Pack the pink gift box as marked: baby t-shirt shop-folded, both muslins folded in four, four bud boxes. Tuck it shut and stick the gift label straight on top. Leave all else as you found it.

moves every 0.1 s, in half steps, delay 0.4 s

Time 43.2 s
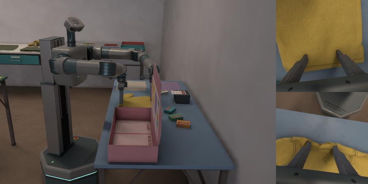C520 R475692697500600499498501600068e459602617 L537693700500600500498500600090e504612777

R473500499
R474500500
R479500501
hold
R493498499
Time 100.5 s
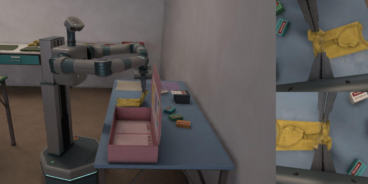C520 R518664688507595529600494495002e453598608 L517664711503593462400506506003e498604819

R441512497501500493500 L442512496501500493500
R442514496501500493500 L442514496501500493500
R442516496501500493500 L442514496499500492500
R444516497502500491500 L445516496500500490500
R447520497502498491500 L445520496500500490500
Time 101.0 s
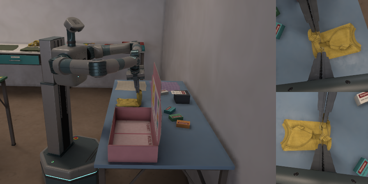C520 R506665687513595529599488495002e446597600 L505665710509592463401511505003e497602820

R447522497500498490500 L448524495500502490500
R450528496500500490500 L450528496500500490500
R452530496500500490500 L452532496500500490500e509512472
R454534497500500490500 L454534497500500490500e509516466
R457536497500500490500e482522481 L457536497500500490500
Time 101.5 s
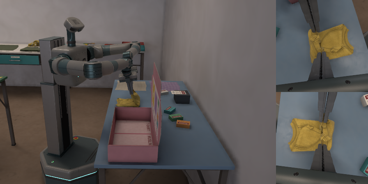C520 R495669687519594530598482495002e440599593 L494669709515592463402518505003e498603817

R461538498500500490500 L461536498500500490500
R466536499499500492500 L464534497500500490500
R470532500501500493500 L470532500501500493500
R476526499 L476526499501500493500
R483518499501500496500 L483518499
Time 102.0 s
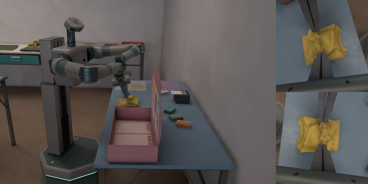C520 R486675686526592530597475495002e435603588 L484675708521590463403525505003e500606811

R488512499500500497500 L488512499
L494506501
hold
hold
hold
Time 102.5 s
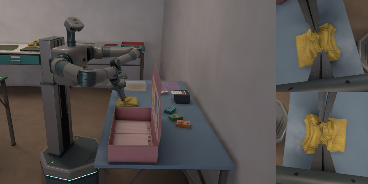C520 R480682685530591530595470495002e433608586 L479682707526589463405530505003e502611806

hold
hold
R498498503 L499498502
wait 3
R499498502
hold
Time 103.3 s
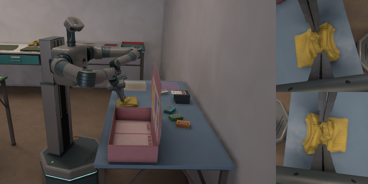C520 R480683685531590530595469495002e433609585 L478683707526589463405530505003e502612805

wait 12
R496502502500500500510 L496502502500500500510
R492506501499500502511 L492506501499500502500
R486510502499500507500 L486510502499500507500
R479510501500500513510 L479512501499500512510
R470508500501500518500 L469508501499500517500
R462504501500500523505 L462506501500500523505
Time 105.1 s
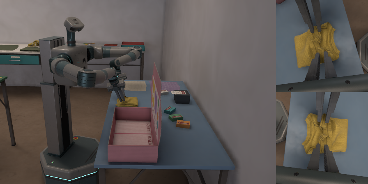C520 R479683685531590530595469495013e433609585 L478683707526589463405530505013e502612805

R457502500499500524500e505486504 L457502500500500526500
R457498500499500524500e507486508 L457498500500500526500
R466486501498500522500e506478505 L467484500498500522500
R479470501500500520500 L479470501499500517500
R489456501501500516500 L489456501499500514500
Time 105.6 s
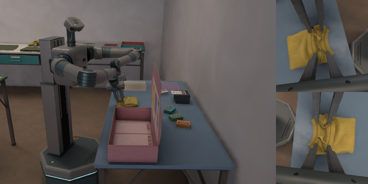C520 R474685685521593530598480495028e433609586 L473685707516591463402520505028e502615806

R496452502500500513500 L494452501500500513503
R506454502500500510500 L506452499500500510500e497464520
R517456501 L517456501499500507500e494464518
R530464500499500504500 L530464500
R537470501 L536472503500500503500
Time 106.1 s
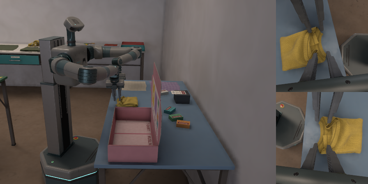C520 R469681685507595529600494495028e434604587 L468681707504593463400506505028e501613809

R542476502500500503500 L543476500500500503500
R544482502e518488519 L544482502
R542488502e520492520 L543486500499500502500
R540490501499500502500 L539490502499500502500
R529494502 L529494502
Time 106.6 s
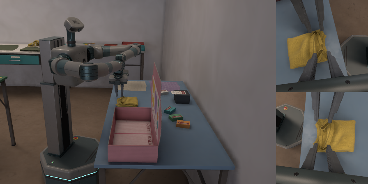C520 R474673685503596529600499495028e436600589 L473673707500593463400502505031e500606812

R519496502 L519498502
R510498500 L510498500
hold
hold
hold
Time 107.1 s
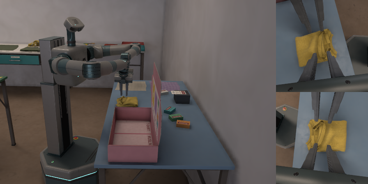C520 R482671685501596529600500495028e439598592 L481671708498593462400500505031e499605816

R500498503 L499498504
R502498504 L502500507
R505500509497498500500 L506500515
R509500515 L511500521
R514502521496498499500 L516498528
R517502523493498499497 L521498532
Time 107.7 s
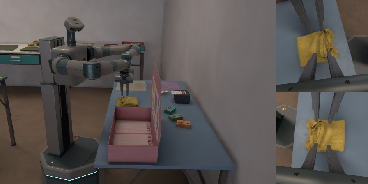C520 R483671685501596529600500495028e440598593 L482671708498593462400500505031e499605816

R517502523493498499497 L523500533
R517504523493496499500 L524500534
R517506523493496499500 L525500532
R516508522493496499500 L525500532
R516510522491496498500 L527500531
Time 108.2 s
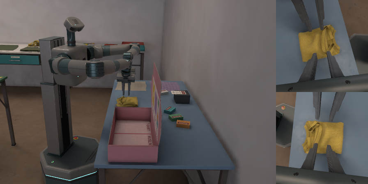C520 R486671689501597526600500496025e443597597 L485671712498593462400500505031e497606821

R514512521490496500496 L527502531
R514516518490496500500 L526502528
R511520516490496500500 L529502525e490500520
R506526512490496500500 L531502522
R503530510 L531502516
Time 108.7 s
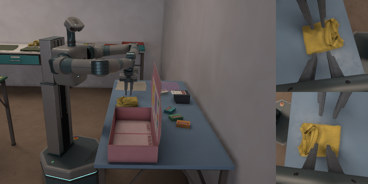C520 R490673694500598521600500499021e450597604 L491671719498593462400500505031e494607829

R499534507 L526504512
R498538506 L522504507
R496540505 L519504505
R495538504 L518504503
R485532503e503514502
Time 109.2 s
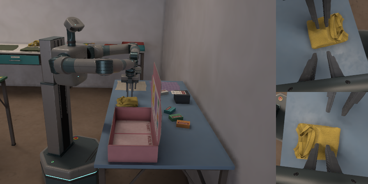C520 R492678697499599514600500502021e455597611 L498672724498593462400500505031e492608834

R474522500 L504500501
R464512500500500500497
R458504498
R456502498 L498498499
R456500498
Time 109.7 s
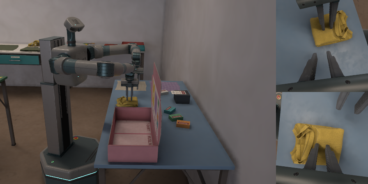C520 R491686698499599514600500502021e456602613 L502673725498593462400500505031e491609835

R456500498
R456500498
R456500498
R456500498
R454500500
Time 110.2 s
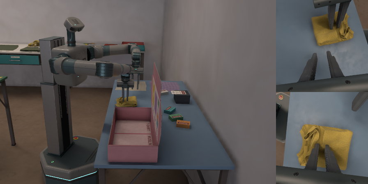C520 R483688698500599514600500502018e455602611 L502673725498593462400500505031e491609835

R456500501
R457500500
R457500500500500500504
R460496497
R465490496500500500503
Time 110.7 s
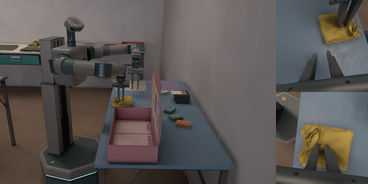C520 R474688697500599514600500502018e453602608 L502673725498593462400500505031e491609835

R479478494e492482491
R488468496e492472494
R495460496e492470497
R500458497500500500503
R502456497
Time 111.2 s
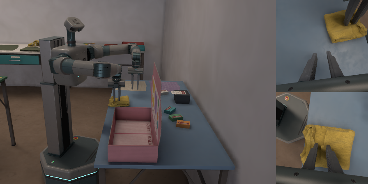C520 R467687697500599514600500502025e452601606 L502673725498593462400500505031e491609835

R502458497
R502460497
R501466498
R501472498
R501480498
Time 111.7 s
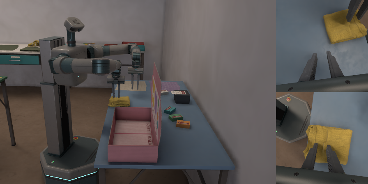C520 R466679696500599514600500502028e450596605 L502673725498593462400500505031e491609835

hold
hold
hold
hold
hold
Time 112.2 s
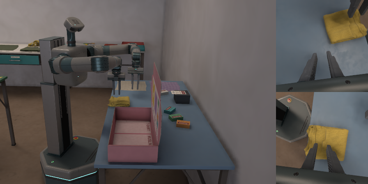C520 R467674696500599514600500502028e449592605 L502673725498593462400500505031e491609835

hold
R497500498 L498498499
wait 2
R502498497 L495498496
R511498493503500500500 L493498492
R524498486507500501500 L487498485503498500500
R538498481513500500500 L482500478504498501500
R550500475518500499500 L476500472506496499500
R559500473523500500500 L473502466506496499500
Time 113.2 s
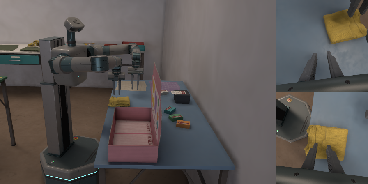C520 R467673696500599514600500502028e449592605 L502673725498593462400500505031e491609835

R564502473526500500500e469544458 L470502464507494501500
R562502475527500501500e471546462 L471506462507494501500
R559504480528500499500e473548466 L474508462508494499500
R553508483528500499500e476550472 L477512462508494499500
R547522488521500499500e485548481 L479522461
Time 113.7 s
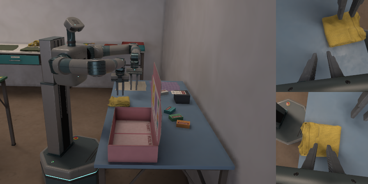C520 R475673692499597523600500502028e445597598 L498674721499594465400500503031e494608829

R541536493514500498500 L481534462e516512447
R530546498 L483544469502498501500
R520550503 L490544477
R512542504 L491538485
R505530504 L495528491
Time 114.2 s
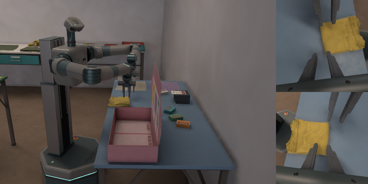C520 R488675688498591541600501502028e439606591 L494676713500595470400500499031e499607818

R502516501
hold
hold
hold
hold
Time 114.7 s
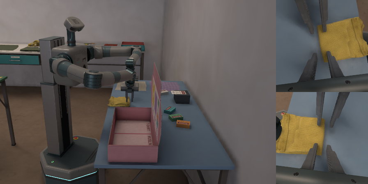C520 R492684688499590544600500503028e441612592 L492684708500596471400499498031e500611811

hold
R497504500 L496506499
R497516500 L493518499
R497524500 L492524501
R497522500 L494520501
R497514500 L497512500
R497508500 L497508500
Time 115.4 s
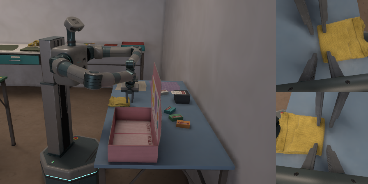C520 R492686688499590544600500502028e441613592 L491686707500596471400499498031e500612811

R497508500 L497506500
R497508500 L499506502
R499508502 L499506502
R500506500 L499506502
hold
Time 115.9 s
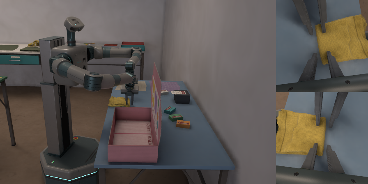C520 R492689688499590544600500502028e441615592 L491689707500596471400499498031e501614811

hold
R497504500500500500496 L498502499500500500493
L497502500
R494504501498500499493 L496502499501500498490
R494504501 L494502501
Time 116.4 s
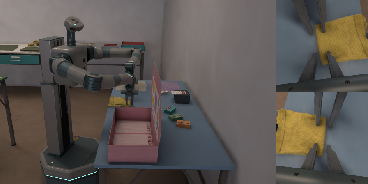C520 R492690688499590544600500502028e441616592 L491690708500596471400499498031e500615811

R494504501498500499494 L494502501500500497493
R493504499 L494504501
R494504501500500500495 L494504501500500500496
R493504499 L494504501
R493504499500500500495 L494504501500500500495
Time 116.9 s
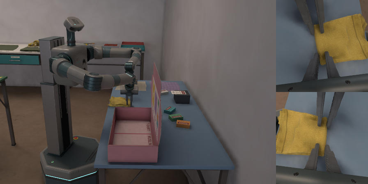C520 R491690688499590544600500502014e441616592 L490691707500596471400500498013e501615811

R490504500500500500495 L492504501500500500495
hold
L492504501
hold
hold
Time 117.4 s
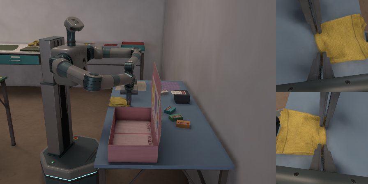C520 R491690688499590544600500502005e440616592 L489691707501596470400500498005e501616811

hold
R494500501 L496500502
R492496501 L496494502
R492484501 L496484502
R492472501500500500490 L497472500
R493460502 L496458499
R492452501 L496450499
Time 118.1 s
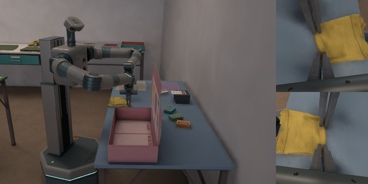C520 R490690688499590544600500502005e440616591 L489691707501595470400500498005e501616811

R492448501 L497446500
R492448501 L497446500
R493450502 L497450500502500501500
R494456501 L497456500
R496466499 L497466500
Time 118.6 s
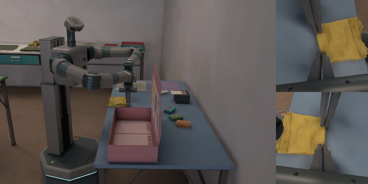C520 R489685688499590544600500502004e439613591 L488685707500596470400500498005e501612811

R496476499 L497478500
R497486500 L497486500
hold
hold
L499498502
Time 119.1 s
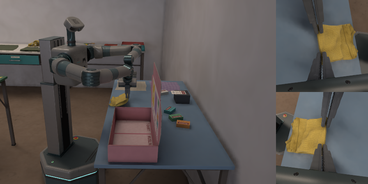C520 R488675688499590544600500502004e438608590 L488676707500596471400499498005e501607811

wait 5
L499500502
hold
hold
R497496500498500499500 L497494500
R497492500 L496490502
R496482502 L494482501500500497500
R494474501500500497500 L493476502
